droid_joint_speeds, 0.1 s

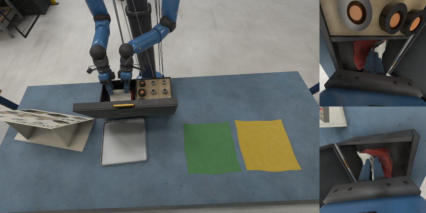R joints -3 -17 117 0 -71 -85, 438 -193 81, 48 4 -88, -88 3 -48, 12. L joints -47 3 97 -13 -72 -47, 442 -100 83, 47 -19 -86, 87 -3 48, 4. Torso joints 802. Base. Camera 931 80 788, -46 0 -89, 8 100 -4

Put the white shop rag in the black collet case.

[0.05, -0.06, -0.10, 0.11, 0.00, -0.22, 0.93, -0.08, -0.06, -0.12, 0.04, 0.04, 0.22, 1.00, 0.000, 0.000, 0.000, 0.00]
